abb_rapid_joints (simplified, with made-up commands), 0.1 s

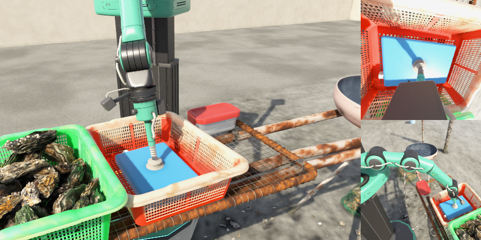R joints -30 82 7 51 13 29 -130, 572 325 30, 12 19 -97, 50 84 23, 40. Torso joints 861. Camera 1137 578 449, -86 -29 -42, -32 95 0
MoveAbsJ [-29.5,81.5,7.2,50.6,12.6,29.5,-130.1], v10, fine, tool0;
g_MoveTo 40.0;
Set_torso [860.9];

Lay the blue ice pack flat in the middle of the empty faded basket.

MoveAbsJ [-29.6,74.0,10.7,57.7,15.0,23.7,-132.6], v300, fine, tool0;
